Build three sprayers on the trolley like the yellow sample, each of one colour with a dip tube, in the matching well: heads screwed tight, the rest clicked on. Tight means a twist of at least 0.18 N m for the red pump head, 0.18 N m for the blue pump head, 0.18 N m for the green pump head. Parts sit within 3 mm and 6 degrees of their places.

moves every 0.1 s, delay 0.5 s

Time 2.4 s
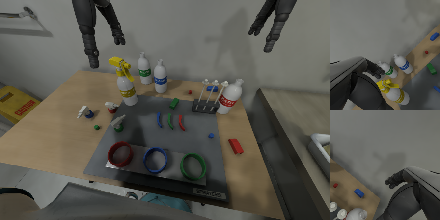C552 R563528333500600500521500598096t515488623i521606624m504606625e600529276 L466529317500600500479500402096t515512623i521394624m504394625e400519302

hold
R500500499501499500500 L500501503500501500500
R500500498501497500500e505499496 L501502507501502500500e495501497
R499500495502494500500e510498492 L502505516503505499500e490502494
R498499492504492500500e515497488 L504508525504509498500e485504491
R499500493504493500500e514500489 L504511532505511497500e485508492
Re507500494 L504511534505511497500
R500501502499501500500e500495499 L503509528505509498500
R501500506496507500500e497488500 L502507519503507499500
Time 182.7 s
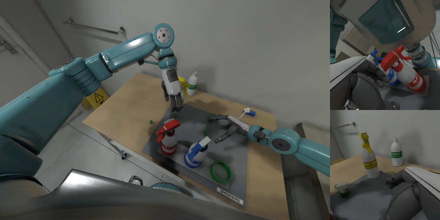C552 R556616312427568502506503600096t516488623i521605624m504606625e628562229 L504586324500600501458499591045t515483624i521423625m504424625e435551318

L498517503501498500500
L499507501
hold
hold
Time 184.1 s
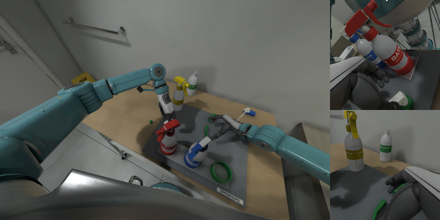C552 R559626319442581510517500598088t516488623i519604625m504577621e624571232 L501616329500600501445499584045t515483624i521423625m504424625e431565314

hold
hold
hold
R500506500t499508502i499498501 L500506500t500498500i500502500m500501500
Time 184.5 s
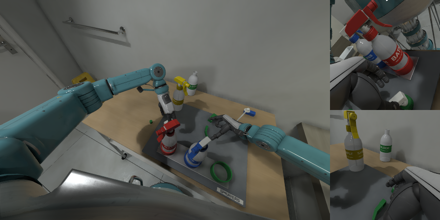C552 R559626319442581510517500598071t516488623i516602625m506543578e624571232 L501616329500600501445499584045t515483624i521423625m504424625e431565314

R500513499t499509502i499495501 L500513500499499500500t500495500i500505500m500504500
R500521499 L501521500
R500525500t500503500i500499500 L501525500t500496500i500505500m500504500
R500523500501501500500t500509501i500494501m500500499 L500523499t499496500i500504500m500504500
R500517500t500501500i500499500m500500501 L500516500
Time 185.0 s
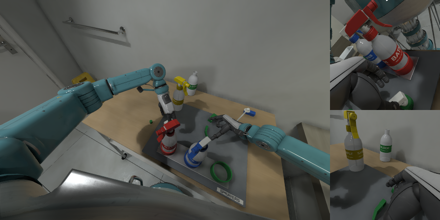C552 R559626319442581510517500598070t516488623i516602625m506544574e624571232 L501616329500600501445499584045t515483624i521423625m504424625e431565314

R500508500t500506501i500494501m500500499 L500508500t500494499i500504499m500501500
Rt500497499i500502499m500500501 L500503500t500499500i500501500m500501500
R500500500 Lt501495499i500504499m500501500
Rt500496499 L500500500t501488497i500508498m500505499
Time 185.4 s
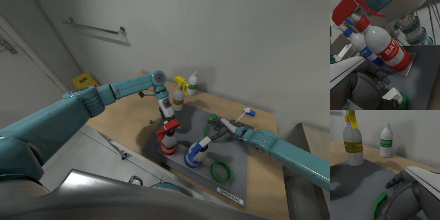C552 R559634319442581510517500598060t515496624i515598626m506544574e622575232 L501625329500600500445500583035t516478624i521429625m504428625e433569312

Lt500499500i500501500m500500501
Rt500506500i500495500 Lt499503501m500501500
R501500499 Lt499507502i500495502m500503501
Li500497501m500505500
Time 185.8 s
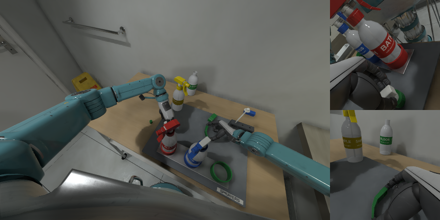C552 R559637319442581511518500598054t515500625i515594626m506544574e620577232 L501628329500600500445500583028t515474624i521432625m504431625e434571312

Rt500506500i500496500
Rt500506500i500495500 Lm500505500
Rt500502500i500499500 Lm500505500
Rt500506501i500494501m500500498 Lm500505500
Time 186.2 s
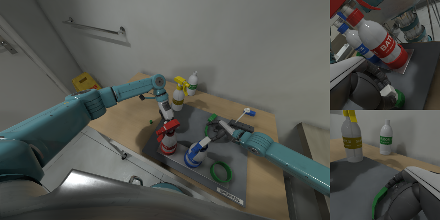C552 R559638319442581511518500598054t515500624i515594625m506544575e620577232 L501628329500600500445500583024t515472624i521434625m504432625e434571312

Rt501511501i501490501m500500497 Lm500505500
Rt501512500i501487500 Lm500505500
Ri501488500m500500497 Lm500505500
Rm500500497 Lt500499500i500501500m500501500
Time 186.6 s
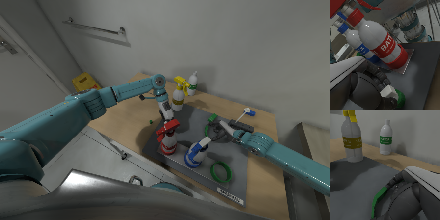C552 R559638319442581511518500598048t515504624i515591625m506544575e621577231 L501628329500600500445500583025t515474624i521432626m504438625e434571312

Rt500512500m500500497 Lt501494499i500504499m500501499
Rm500500497 Lt501489497i500507498m500502498
Lt501487497i500508498m500503498
Rm500500497 Lm500505498
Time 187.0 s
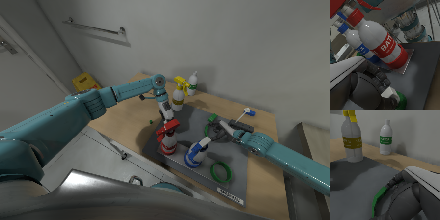C552 R559638319442581511518500598046t516505625i515590626m506544572e621577231 L501628329500600500445500583022t515475624i521432626m504444626e434571312

Lt499492498m500507497
Rm500500497 Li500504499
R500496500 L500496500t499492498m501508497
R500491500m500501497 L500490500t499491498
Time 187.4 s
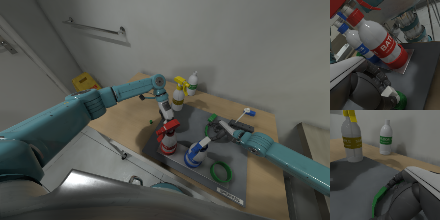C552 R559638319442581511518500598046t515505624i515590625m506544568e621577231 L501628329500600500445500583016t516471624i521437624m504443626e434571312

R500480500501498500500 L500480501498500498500
R500470500502497500500e510481501 L500471501496499497500e495488504
R500460500505494501500 L500462502492497494500e494487504
R500452500508491501500 L501457503489496492500e495488504
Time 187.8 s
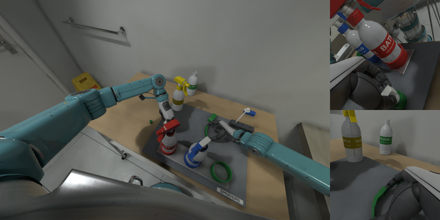C552 R559637319442581511518500598046t515506624i515590625m506544565e621577231 L501628329500600500445500583014t516470624i521439624m503444626e434571312

R500448500510488502500 L500455503487495490500
R500448500511487502500 L500455503486495489500
R497455502512487502500 L500454504485495488500t498490498
R493465505512487502500 L501454503485495488500
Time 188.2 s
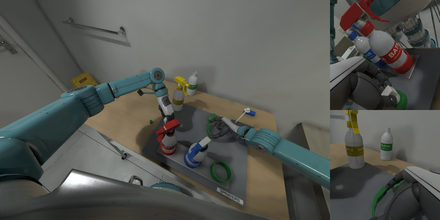C552 R559628319442581511515497599047t515506624i515590625m506545563e623573231 L501619329503600496444505583014t516470624i521439624m504444626e432568313

R488476509512486502500 L501456503485495489500
R485485512512486502500 L500460503486495490500
R482490514513486502500 L501470502489496492500e497496501
R481492513513486503500 L500480501493497494500
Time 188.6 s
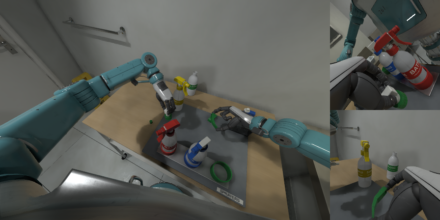C552 R559607319438578513499483598047t515506624i515590625m506545563e628560230 L502600329518596478441529575014t516470624i521439624m504444626e430564314

R482491513513486503500 L500490501
R482491513513486502500
R482491514513486502500t502512500
R482492514513486502500
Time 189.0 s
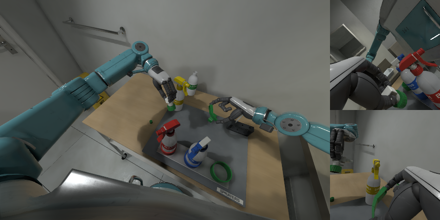C552 R554597323434574513481466592047t515506624i515590625m506545563e629557234 L503582330535586462442552563014t516470624i521439624m504444626e429563314

R483492514513486502500 Lt497491497
R482491514513486502500e478514525
R482491514513487502500
R482491514513487502500
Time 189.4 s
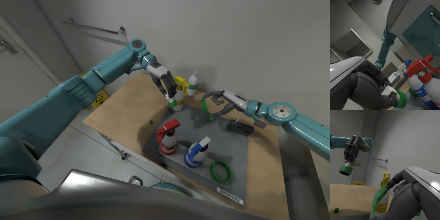C552 R546593329429569513465449579047t515506624i515590625m506545563e623569240 L503578330538583459443556560014t516470624i521439624m504444626e428562315

R482492514513486502500 L500500500499500500500
R482491514513486502500
R482491513512487501500
R482492511511488501500
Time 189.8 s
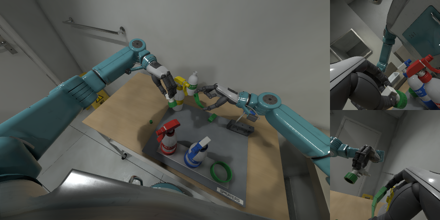C552 R539590335424565510452435559047t516505624i515590625m506545563e613578250 L503578330538583459443556560014t515471624i521440624m504444626e428562315

R481494505509490501500
R482496498506493501500
R486498494503496500500
R490499493501499500500
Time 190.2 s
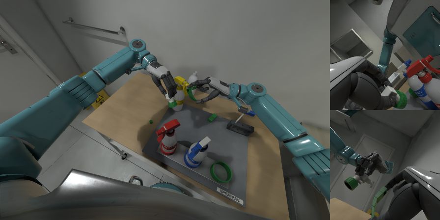C552 R531586340421561507445424536047t516505624i515589625m506545563e602580262 L503578330538582458443557559014t515471624i521440624m504444626e429562315

R494500495 Li500501500m500508496
hold
hold
hold
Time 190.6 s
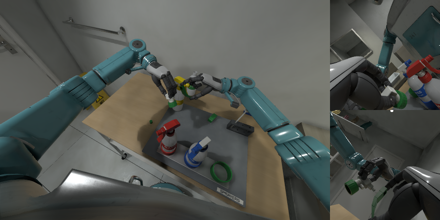C552 R524583342419559503443420519047t516505624i515589625m506545563e594579270 L503578330538582458443557559014t515471624i521440624m504444626e429562314

R500500500500500501500
R500502499500502503500
R498504498500503504500
R497504496499503504500
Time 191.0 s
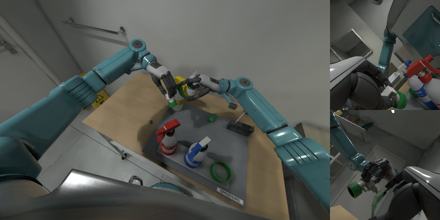C552 R522583340419559503442420519047t516505624i515589625m506545563e594581269 L503578330538582458443557559014t515471624i521439624m504444626e429562315

R496502496499502504500
R496501496e502503495
R495500496
R495500496
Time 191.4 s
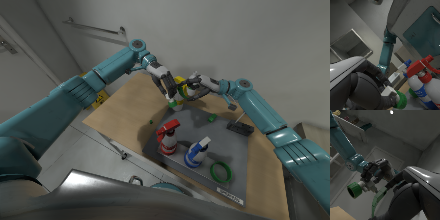C552 R522584340418557505445419520047t516505624i515589625m506545563e593581269 L503578330538582458443557559014t515471624i521439624m504444626e429562315

R495500495500500500500
R495500495
R495500496t500513499i501488500
R495500496
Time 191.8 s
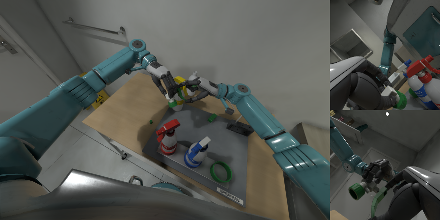C552 R520584338416554506449417522047t516505624i515589625m506545563e593584266 L503578330538582458443557559014t515471624i521439624m504444626e429562315

R495500496
R495500496
R495500496
R496500497 Lt495490497i500503499m501506497
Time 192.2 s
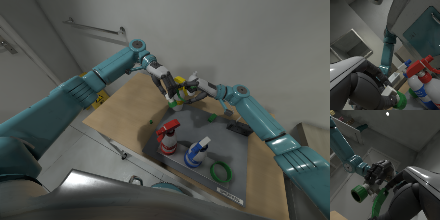C552 R518584337416553506449417522046t516506624i515589625m506545563e594585265 L503578330538582458443557559014t516471624i521439624m504445625e428562315

R497500498
R499500500
R500500500500500500500 L500500500
hold
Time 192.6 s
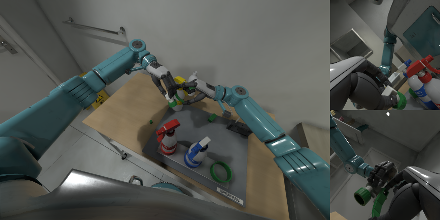C552 R516584335416553506449417522046t516506624i515589625m506545563e594586264 L503578330538582458442557559014t517471624i521439624m504445625e428562315

hold
hold
hold
hold
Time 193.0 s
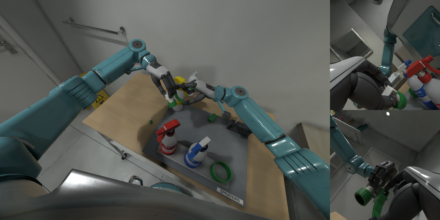C552 R516584335416553507449417522046t515506624i515589625m506545563e594586264 L503578330538582458442557559014t517471624i521439624m505445625e428562315

R502501503
R505501506
R509501509
R512501511
R511501510
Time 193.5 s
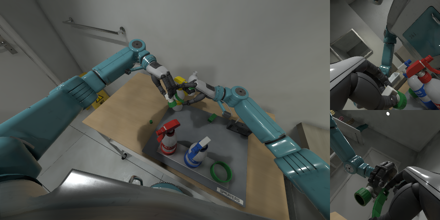C552 R516584335416553507449417522046t515506624i515589625m506545563e594586264 L503578330538582458442557559014t517471624i521439624m505445625e428562314

R508500507
R504500504
hold
hold
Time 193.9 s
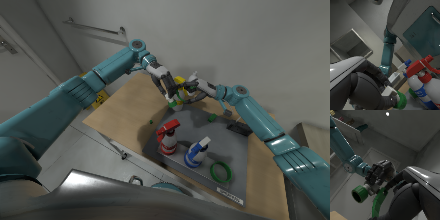C552 R518585337416553507449417522046t515506624i515589625m506545563e594586265 L503578330538582458443557559014t516471624i521439624m505445625e428562315

hold
R504499498500498499500 L502500498502500500500
R509497496501495499500 L505500494504501499500
R517493492501491499500 L510500489507503497500
